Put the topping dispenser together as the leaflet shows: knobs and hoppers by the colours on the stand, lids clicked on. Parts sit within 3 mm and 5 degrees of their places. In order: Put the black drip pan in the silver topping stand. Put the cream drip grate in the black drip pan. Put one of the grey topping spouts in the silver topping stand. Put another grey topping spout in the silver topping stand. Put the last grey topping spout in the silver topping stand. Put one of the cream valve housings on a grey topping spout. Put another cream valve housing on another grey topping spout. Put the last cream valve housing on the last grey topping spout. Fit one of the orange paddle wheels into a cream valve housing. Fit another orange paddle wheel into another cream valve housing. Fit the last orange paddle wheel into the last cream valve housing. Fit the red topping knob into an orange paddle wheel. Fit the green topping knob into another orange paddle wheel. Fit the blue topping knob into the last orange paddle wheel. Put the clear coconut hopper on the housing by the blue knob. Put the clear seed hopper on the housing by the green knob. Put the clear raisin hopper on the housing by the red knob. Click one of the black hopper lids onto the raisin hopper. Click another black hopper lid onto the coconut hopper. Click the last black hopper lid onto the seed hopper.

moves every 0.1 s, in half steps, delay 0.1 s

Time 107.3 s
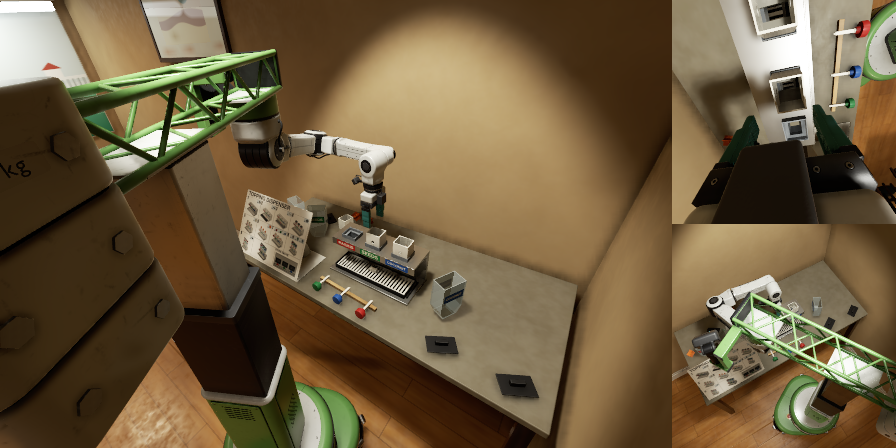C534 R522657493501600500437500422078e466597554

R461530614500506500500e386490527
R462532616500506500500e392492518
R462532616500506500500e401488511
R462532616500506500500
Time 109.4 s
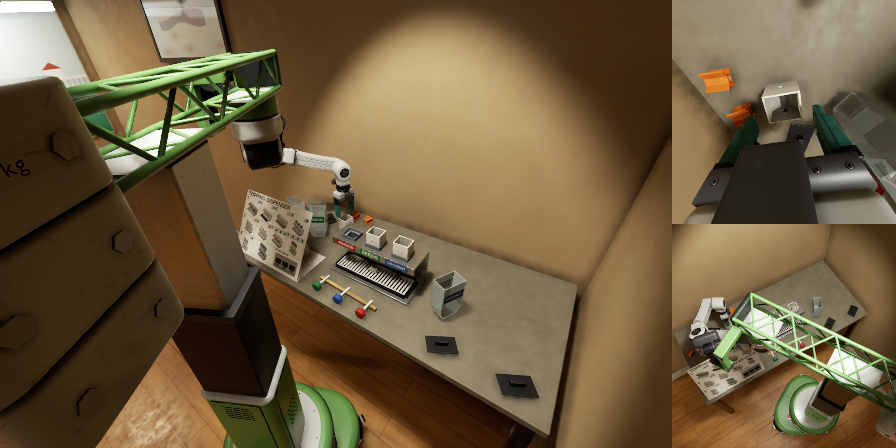C534 R496699573500600500424500435078e423606553

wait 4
R501498499
hold
hold
R501526499500502500500
R501552499
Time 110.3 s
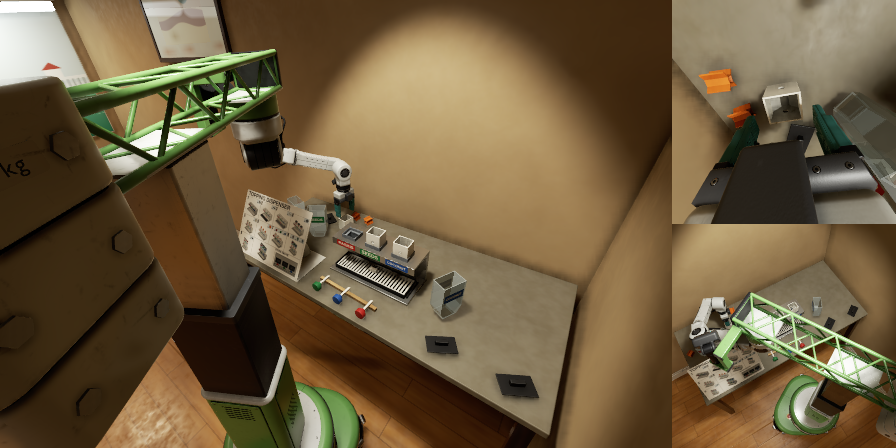C534 R496699573500600500424500435078e424607553

R501558496
R500542500
R500524500
hold
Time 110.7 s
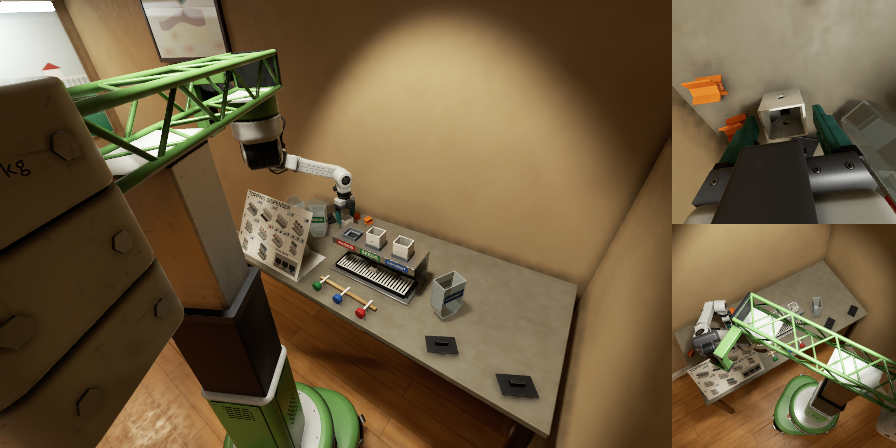C534 R496710573500600500423500436078e426613551

hold
hold
hold
R500498500500500500470
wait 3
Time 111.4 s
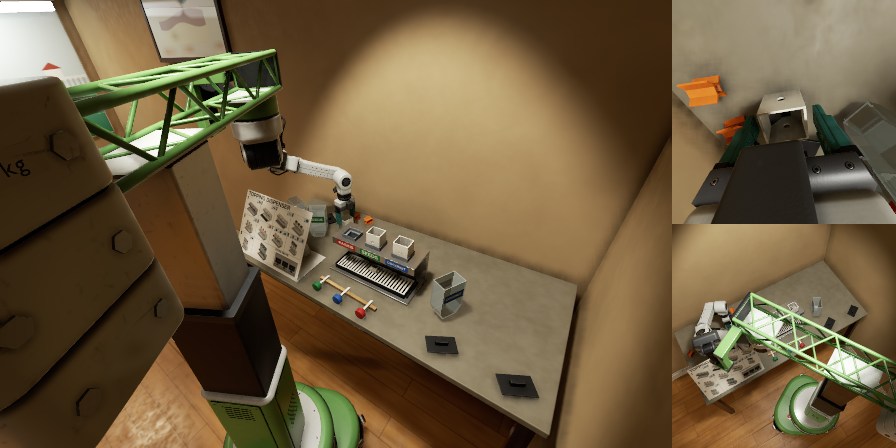C534 R496710573500600500423500436078e426613551

hold
hold
hold
hold
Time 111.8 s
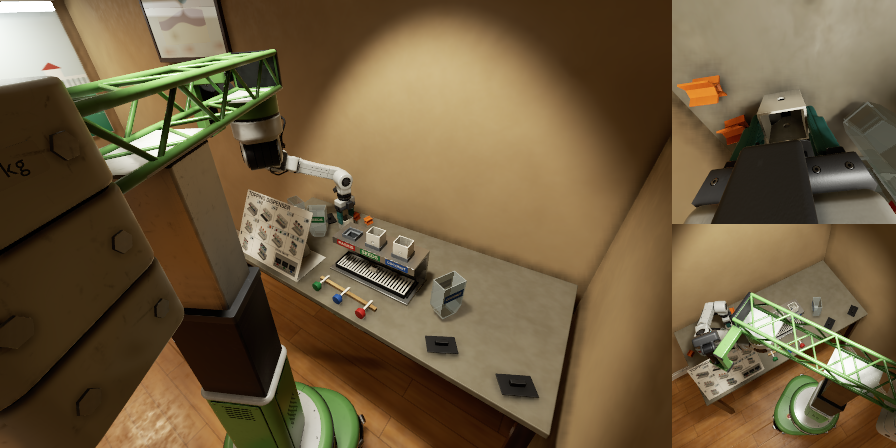C534 R496710573500600500423500436059e426613551

R500484500500498500500
R500456500500492500500e489472512
R500422500500478500500e481454517
R500396500500462500500e472446518
